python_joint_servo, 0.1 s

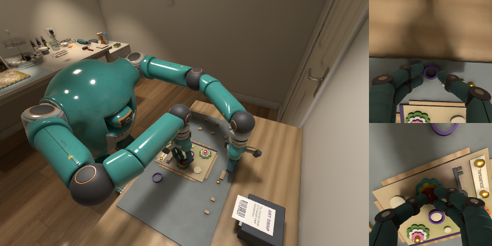R joints 110 43 -71 103 91 -92 -79, 464 -22 46, 0 0 -100, -95 30 0, 9, tips 0 -14 145, 12 14 146, -12 12 146. L joints 115 28 -76 46 -89 89 -48, 650 45 33, 0 0 -100, 0 -100 0, 22, tips 0 20 145, 12 -19 147, -12 -19 147. Torso joints 386. Base. Camera 690 -394 641, -36 64 -67, 88 47 -3
right.servo_j([1.917, 0.757, -1.240, 1.792, 1.586, -1.602, -1.382])
right.gripper.move(0.009)
right.move_thumb(0.000, -0.014, 0.145)
right.move_index(0.012, 0.014, 0.146)
right.move_middle(-0.012, 0.012, 0.146)
left.servo_j([2.002, 0.489, -1.328, 0.799, -1.549, 1.556, -0.829])
left.gripper.move(0.022)
left.move_thumb(0.000, 0.020, 0.145)
left.move_index(0.012, -0.019, 0.147)
left.move_middle(-0.012, -0.019, 0.147)
torso.move(0.386)
base.move(0.000, 0.000, 0.000)

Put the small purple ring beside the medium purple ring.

right.servo_j([1.909, 0.755, -1.245, 1.793, 1.576, -1.596, -1.382])
right.gripper.move(0.000)
right.move_thumb(0.000, -0.010, 0.144)
right.move_index(0.012, 0.011, 0.146)
right.move_middle(-0.012, 0.009, 0.145)
left.servo_j([1.999, 0.491, -1.329, 0.804, -1.550, 1.553, -0.827])
left.gripper.move(0.012)
left.move_thumb(0.000, 0.016, 0.145)
left.move_index(0.012, -0.014, 0.147)
left.move_middle(-0.012, -0.015, 0.147)
